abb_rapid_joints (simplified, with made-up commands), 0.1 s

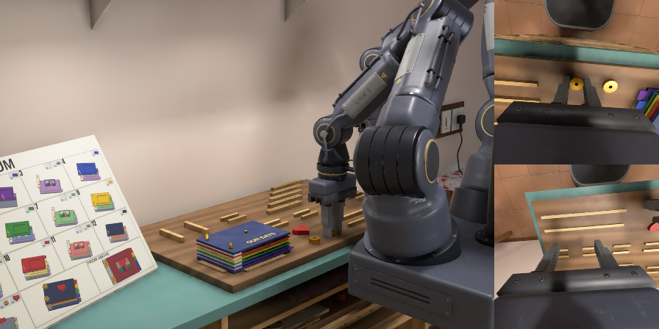R joints 2 19 9 114 -29 53 24, 398 -209 159, 0 0 -100, -1 100 0, 63. L joints -75 71 -56 115 60 44 -15, 351 3 32, -1 0 -100, -1 100 0, 24. Torso joints 580. Base. Camera -524 1078 519, 71 -67 -24, -69 -73 -2
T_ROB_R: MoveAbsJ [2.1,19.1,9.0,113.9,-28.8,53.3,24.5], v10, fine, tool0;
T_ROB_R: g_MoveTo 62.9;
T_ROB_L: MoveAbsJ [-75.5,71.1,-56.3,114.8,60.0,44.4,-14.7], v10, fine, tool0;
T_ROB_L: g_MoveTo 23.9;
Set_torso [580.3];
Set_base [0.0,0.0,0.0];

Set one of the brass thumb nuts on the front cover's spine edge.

T_ROB_L: MoveAbsJ [-77.1,69.5,-58.4,114.8,57.6,46.5,-12.7], v100, fine, tool0;
T_ROB_L: g_MoveTo 0.0;
Set_base [0.1,0.0,0.0];
